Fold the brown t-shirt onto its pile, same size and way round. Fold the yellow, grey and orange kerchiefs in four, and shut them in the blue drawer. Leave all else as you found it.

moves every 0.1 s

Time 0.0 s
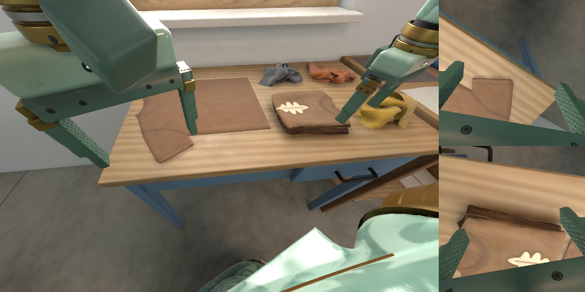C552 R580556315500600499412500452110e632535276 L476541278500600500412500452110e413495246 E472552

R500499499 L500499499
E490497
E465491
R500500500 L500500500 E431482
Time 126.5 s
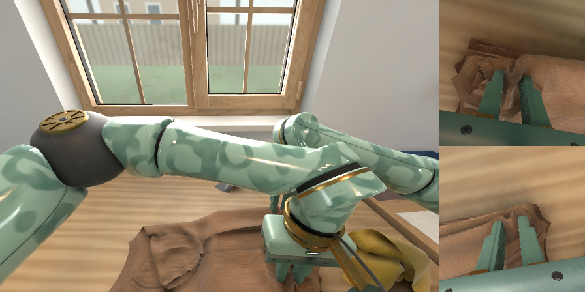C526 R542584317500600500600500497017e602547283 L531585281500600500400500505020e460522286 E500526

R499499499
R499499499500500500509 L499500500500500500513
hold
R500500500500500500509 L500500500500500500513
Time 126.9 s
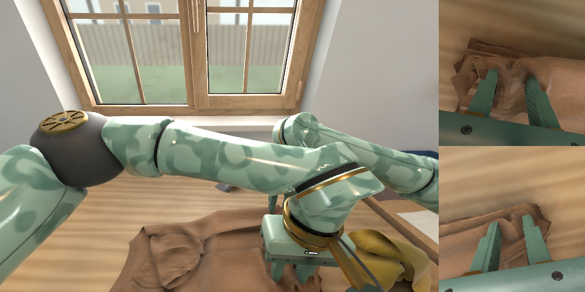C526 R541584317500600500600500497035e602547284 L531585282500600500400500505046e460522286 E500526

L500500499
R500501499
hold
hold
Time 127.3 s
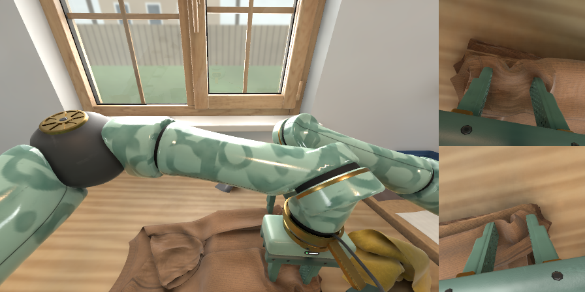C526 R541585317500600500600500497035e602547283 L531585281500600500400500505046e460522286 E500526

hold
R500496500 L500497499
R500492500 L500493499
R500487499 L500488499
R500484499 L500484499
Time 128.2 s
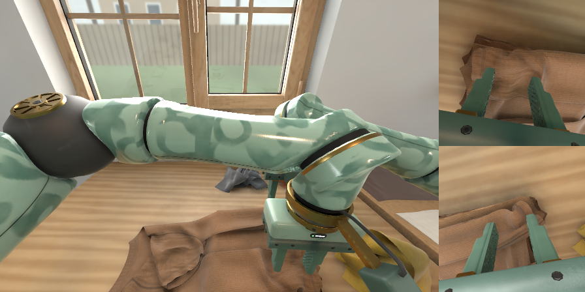C526 R540575317500600500600500497035e600539284 L531575281500600500400500505041e459517284 E500526

R486484500 L495484499
R482485501 L493485498500500500495
R481487501 L492487498
R481490500 L493490498
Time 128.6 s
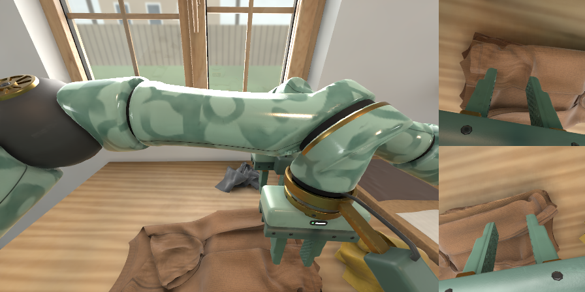C526 R534569318500600500600500497035e594534286 L528569281500600500400500505036e456513283 E500526

R485493500 L495494499
R489496500 L496496499
R494498500500501500500
L499498499
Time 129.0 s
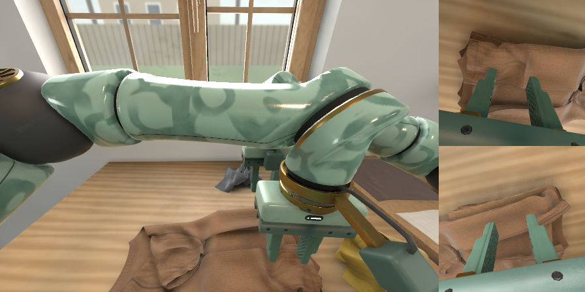C526 R529567318500600500600500497035e590532288 L526567281500600500400500505036e455512283 E500526

hold
R500499499
B500501500
B500510500
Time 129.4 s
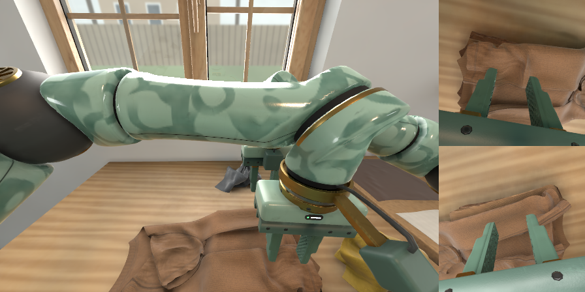C526 R528567318500600500600500497035e589532288 L526567281500600500400500505036e454512283 E500526

B500525500
B500537499
B500540500
B500533500
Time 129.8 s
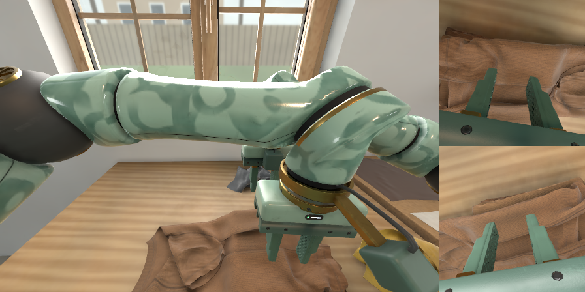C526 R529567318500600500600500497035e588532288 L526567281500600500400500505036e453512283 E500526

B500517500
hold
hold
hold
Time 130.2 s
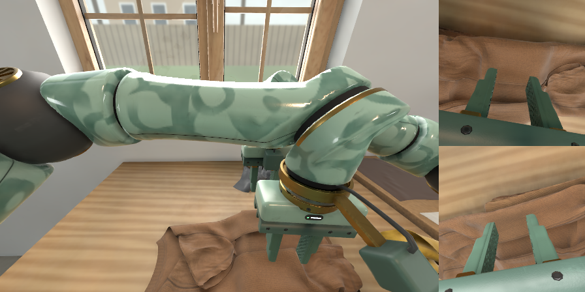C526 R528567318500600500600500497035e589532288 L526567281500600500400500505036e454512283 E500526

hold
hold
hold
R494499498 L494500499
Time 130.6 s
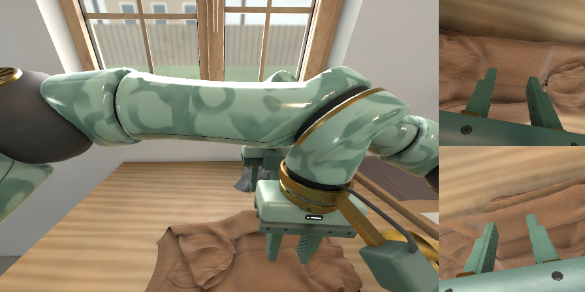C526 R529567318500600500600500497035e590532288 L526567281500600500400500505036e455512283 E500526

R486500497500499500500 L487500498500499500500
R477500496500498500500 L478500498500497500500
R472501495500497500500 L472501498500497500500
R466503495500497500500 L467502497500496500500
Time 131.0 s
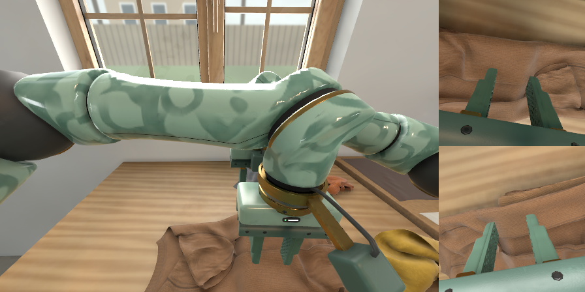C526 R520567317500600500600500499035e583531290 L518567280500600500400500502036e446512284 E500526

R462505494500496500500 L463504496500496500500
R460506493500496500500 L462505496500496500500
R461507493501496500497 L462506496500496501497
R463508493501496500500 L463507495500495501500
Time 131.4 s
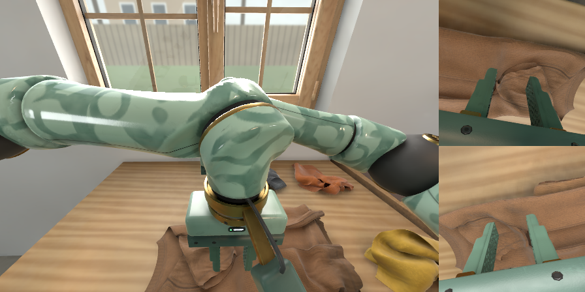C526 R504570315500600500600500505035e569532292 L503570278501600500400501496033e431513284 E500526

R463509493500497501500 L463509495500496501500
R464511493500498501500 L465511495
R465514493 L466514495500499501500
R466518493 L466518495
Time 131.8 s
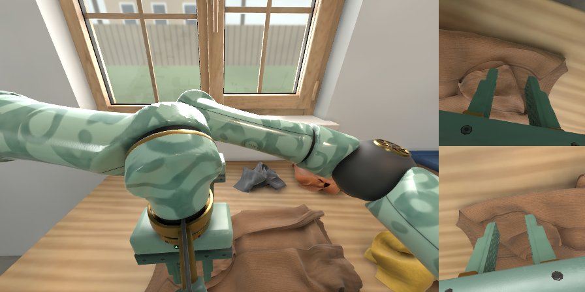C526 R491574312500600500600500508032e556535293 L490574276500600500400500492033e416517282 E500526

R467521493 L467521496
R471521494 L471521496
R476519495 L475520496
R482515496 L481516496
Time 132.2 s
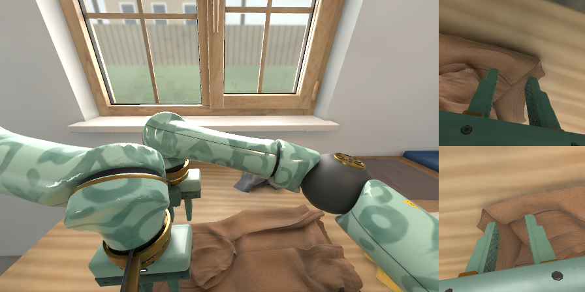C526 R478582310500600500600500508032e544540292 L477582274500600500400500492033e404522279 E500526

R488511497 L487511497
R494505498 L494506498
hold
R500500499
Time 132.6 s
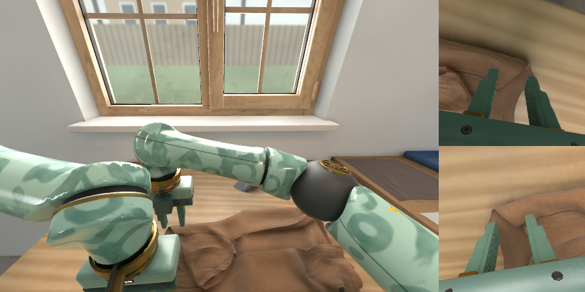C526 R473587309500600500600500508032e541543292 L472587273500600500400500492033e401525278 E500526

hold
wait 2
R500501499 L500502500
R500504499 L501505500
R501508500 L501508500
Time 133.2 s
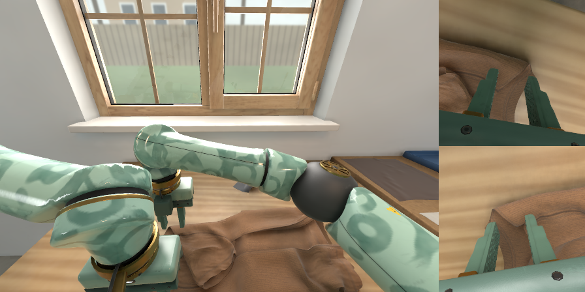C526 R473588309500600500600500508032e541543292 L472588274500600500400500492033e401525278 E500526

R501510500 L502510499
R501511499 L502511499
R500511499 L501510499
R500509499 L501509500
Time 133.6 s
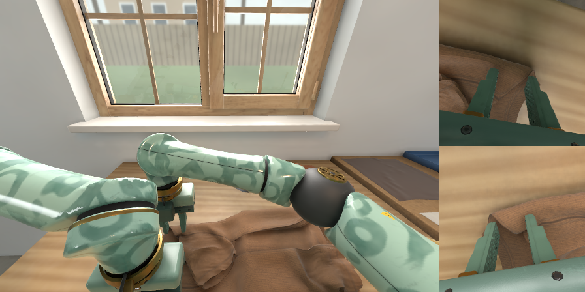C526 R473592309500600500600500508032e542547292 L473592274500600500400500492033e402527280 E500526

R500507499 L501507500500500499500
hold
L500500499
hold
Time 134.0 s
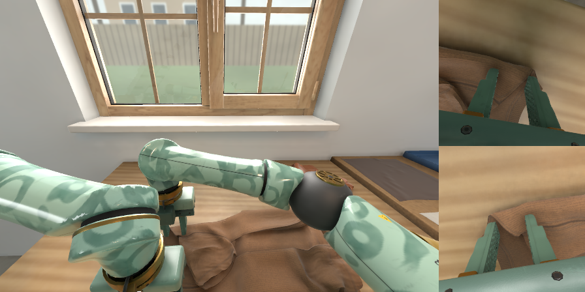C526 R473594309500600500600500508032e542548292 L473594274501600500400501492033e402529280 E500526

hold
L500500500
R500501499 L500501500
R500502499 L500502499
R501503499 L500502499
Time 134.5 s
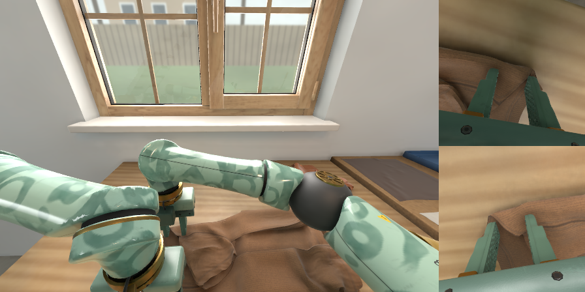C526 R473595309500600500600500508032e542549292 L473595274501600500400501492033e402529280 E500526

R501503500 L501502499
R500503500 L501503500
R500502499 L500503500
R500503499 L500503499
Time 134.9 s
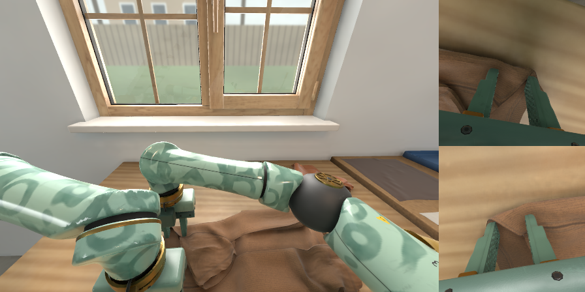C526 R473596309500600500600500508032e542549292 L473596274501600500400501492033e402530280 E500526

hold
hold
hold
L500502500
R500503500500500500493 L500503500500500500492
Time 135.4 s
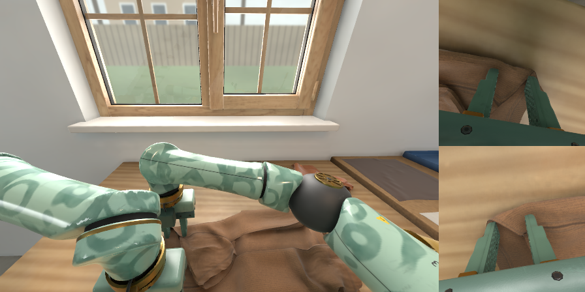C526 R474596309500600500600500508030e542549292 L473596274501600500400501492032e402530281 E500526

hold
L499502499
hold
R500502499499500501494 L500502499500500500494
hold
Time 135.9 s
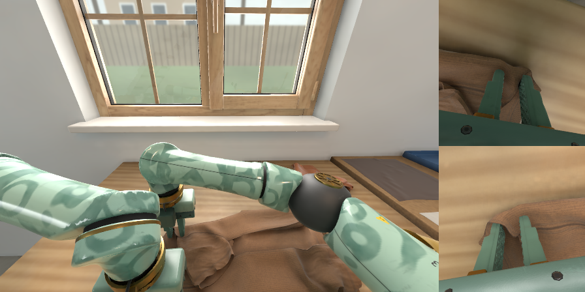C526 R474596309501600500600499508020e542549292 L473596274501600500400501492020e402530281 E500526

R499503499500500501493 L500503500500500501492
hold
R499502500500500500493 L499502500500500500494
R499503500499500500494 L499502500500500500494
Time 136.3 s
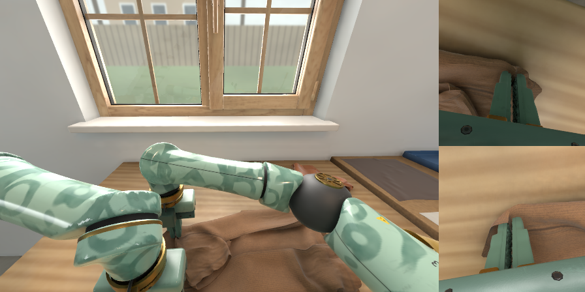C526 R473596309500600500600500508004e542549292 L473596274500600500400500492005e402530281 E500526

R500503500500500500495
hold
L499503500
hold
hold
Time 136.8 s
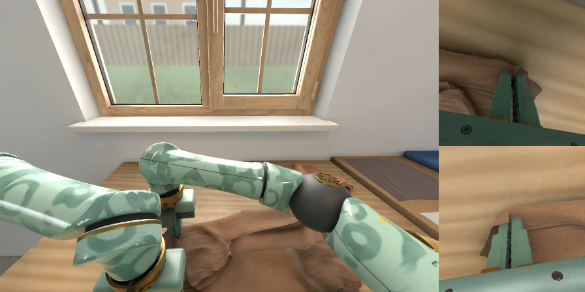C526 R474596309500600500600500508002e542550292 L473596274500600500400500492004e402530281 E500526

hold
hold
hold
hold
hold
L500502500
hold
R500503500
L499503500
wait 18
R500504500
hold
R500503500
hold
hold
hold
hold
hold
hold
hold
hold
hold
hold
hold
hold
hold
hold
hold
hold
hold
R500499500499501500500 L500499500
R500495501499502500500 L500495500500501500500
R501489501500503500500 L501489500500503500495
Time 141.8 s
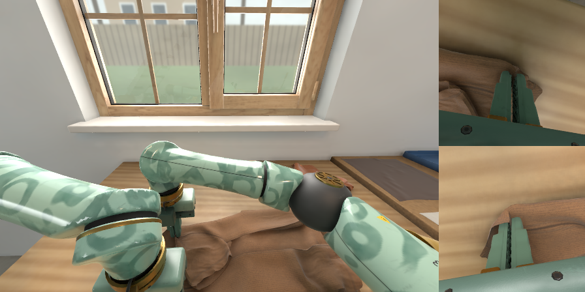C526 R474595309500600499600500507002e542549292 L473595274500600500400500492004e402529280 E500526

R502483501500503500500 L502482499500504500500
R503478501500504500500 L503478500500504500500
R504476502500505501500 L504477500500504500500
R504475503 L505476501500503501500
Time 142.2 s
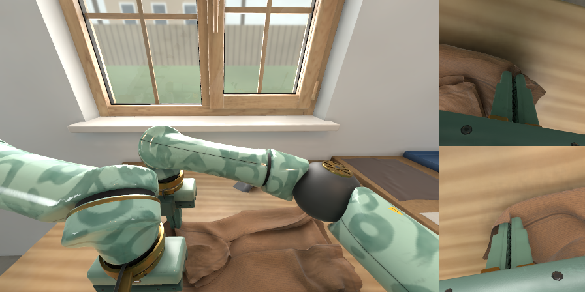C526 R475587310500600500600500501002e543542292 L474587274501600500400501498003e403524279 E500526

R505475503500502501500 L505475501
R506476503500501501500 L506475502500501502500
R507476504500500501500 L508475502
R509476504500500502500 L509476502500500502500
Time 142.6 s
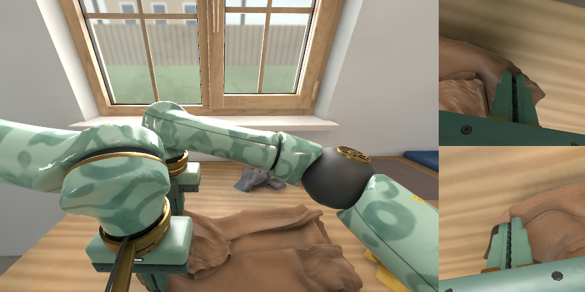C526 R477578311498600500600502500002e545536292 L476578275498600500400498500003e406518278 E500526

R510476504 L509477502500500502500
R510477505500500501500 L511477503500500502500
R510478505500500501500 L511478503
R511479504500500502500 L512479503500500502500
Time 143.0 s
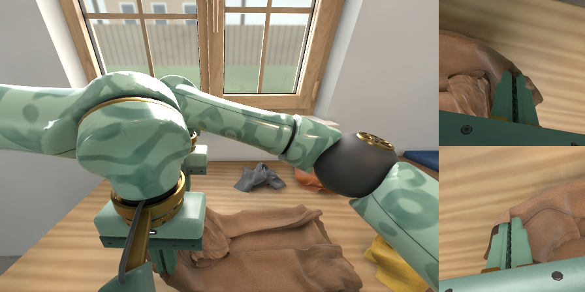C526 R481567314496600500600504500002e549530291 L481567277496600500400496499003e412512278 E500526

R513480504500500502500 L513480503500500502500
R514480504500500502500 L514481502500500503500
R515481504500500503500 L515481502
R517482504500500503500 L517482503500500502500
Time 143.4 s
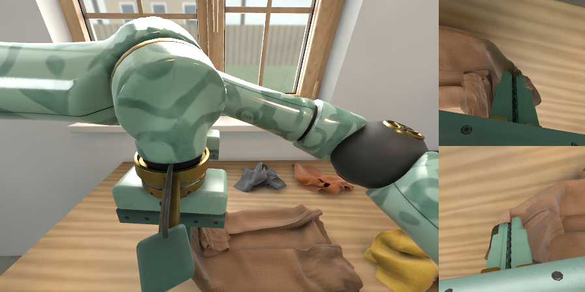C526 R487559316492600500600508500002e554526291 L487559278493600500400493499003e419506277 E500526

R518483504500500502500 L518483503500500503500
R517485504500500502500 L518486502
R515487504500500502500 L516488502501500502500
R511490503 L512491501
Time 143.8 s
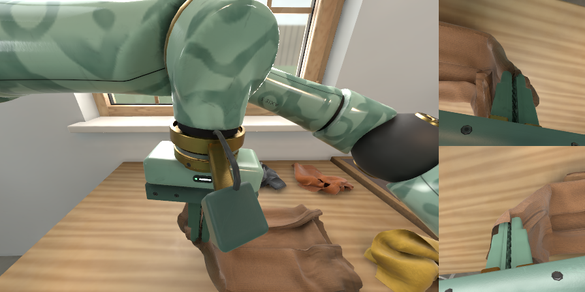C526 R494552318489599500599511500002e561523291 L494552280489599500401489499003e428501276 E500526

R508493501500500501500 L508493501500500501500
R504497500 L504496500
hold
hold
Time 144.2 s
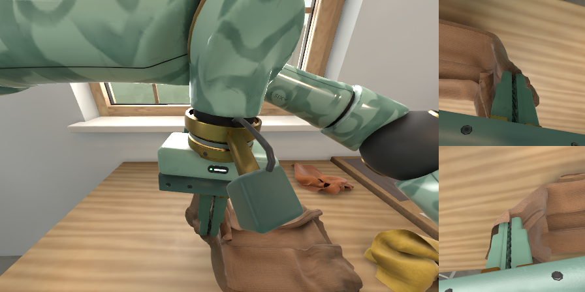C526 R496551318488599499599512500002e563523290 L496551280488599500401488499003e431499276 E500526

hold
R500499499
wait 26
B500497500
B500488500
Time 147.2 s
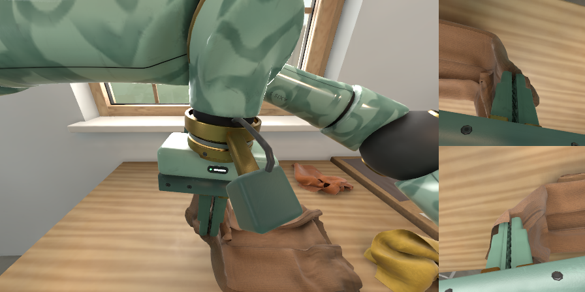C526 R496551318488599499599512500002e563523290 L496551280489599500401489499003e431500276 E500526

B500473500
L503500499500501501500 B500458500
B500447500
B500443500
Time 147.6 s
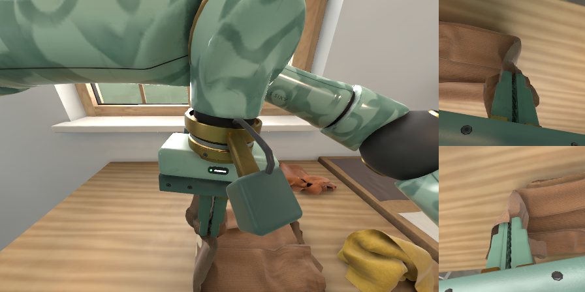C526 R496551318488599499599512500002e563523290 L496551280488599500401488500003e431500276 E500526

B500445500
B500453500
B500465500
B500481500
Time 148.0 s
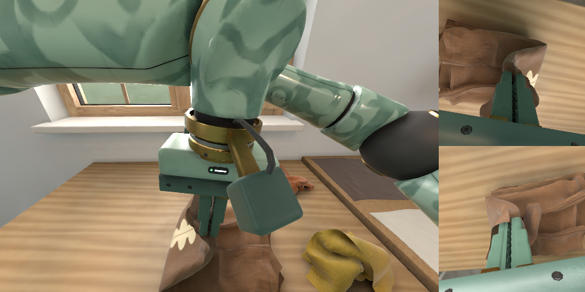C526 R496551318487599499599513500002e561523290 L496551280488599500401488500003e430499276 E500526

hold
hold
hold
L501499499
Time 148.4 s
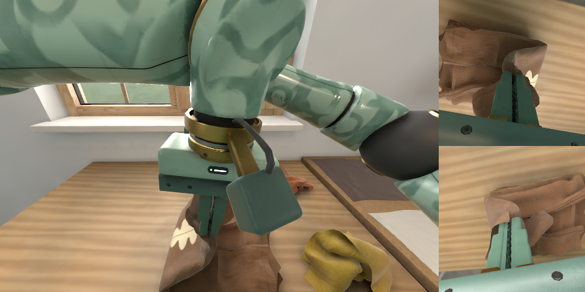C526 R496551318488599499599512500002e563523290 L496551280488599500401488500003e431500276 E500526

hold
hold
hold
hold
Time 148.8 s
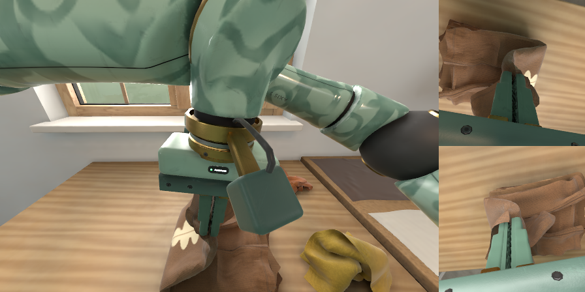C526 R496551318488599499599512500002e563523290 L496551280488599500401488500003e431499276 E500526

hold
R502500499500500501500 L502501499500500501500
R505502499500500502500 L505502499500500502500
R510504499500500503500 L510504499500500503500
R512505500500500504500 L512506499500500505500
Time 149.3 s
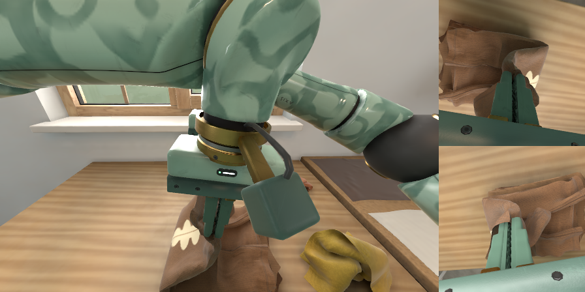C526 R497552318486599499599514500002e566524291 L498551280486599500401486500003e435499276 E500526

R514507500500500506500 L514508499500500506500
R515509499500500507500 L515510499500500506500
R515511499500500506500 L515511499500500506500
R513511499500500506500 L514512499501500506500
